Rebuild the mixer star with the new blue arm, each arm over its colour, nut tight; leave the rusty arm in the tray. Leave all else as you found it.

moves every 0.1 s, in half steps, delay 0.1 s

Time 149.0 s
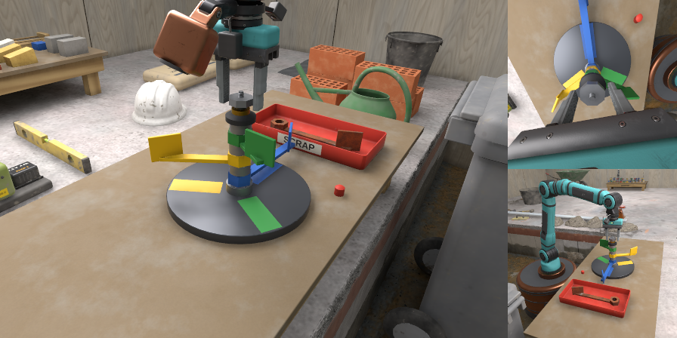C530 R497556402500600500596500470056

R500496497500440500500
hold
hold
R501498498
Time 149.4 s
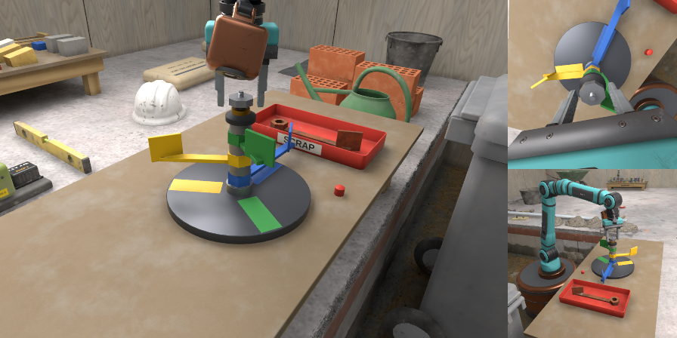C530 R497556402500600500600500507056

R501498498500502500460
R501498498500502500460
R501498498500500500460
R500498497500500500490
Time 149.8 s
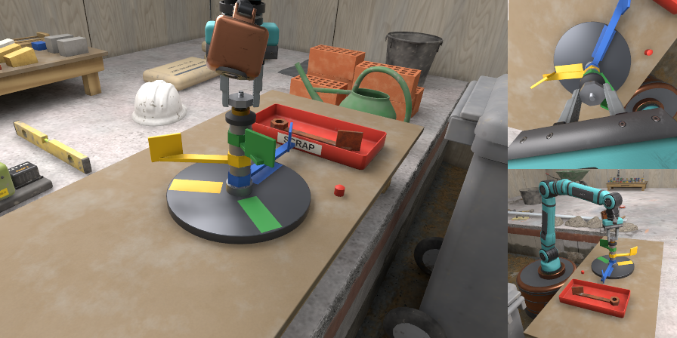C530 R497556402500600500600500506040

R500498497500502500490
R500498497500532500490
R500498497500576500500
R500498497500614500500
